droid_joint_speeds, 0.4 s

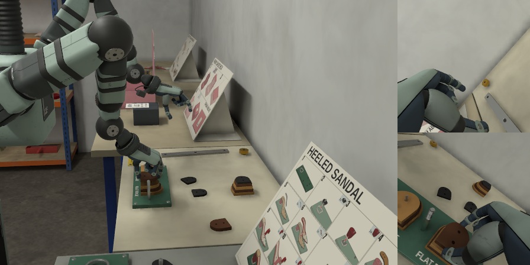R joints 123 16 43 138 40 41 22, 398 -59 62, -1 29 -96, 100 -1 -1, 28, tips 14 11 105, 13 65 105, 5 38 52, -8 36 46. L joints 151 10 -3 132 -2 37 -11, 511 230 163, 33 0 -94, -94 0 -33, 40, tips 13 -3 104, 13 -75 105, 5 -36 62, -8 -34 55. Torso joints 691. Base. Camera 392 -1196 553, 12 94 -31, 99 -13 1

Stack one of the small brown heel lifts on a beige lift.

[-0.09, -0.01, -0.03, -0.04, -0.03, 0.07, -0.05, 0.84, 0.000, 0.000, 0.000, 0.000, 0.000, 0.000, 0.000, 0.000, 0.000, 0.000, 0.000, 0.000, 0.00, 0.00, 0.00, 0.00, 0.00, 0.00, 0.00, 0.50, 0.000, 0.000, 0.000, 0.000, 0.000, 0.000, 0.000, 0.000, 0.000, 0.000, 0.000, 0.000, 0.000, 0.000, 0.000, 0.000]
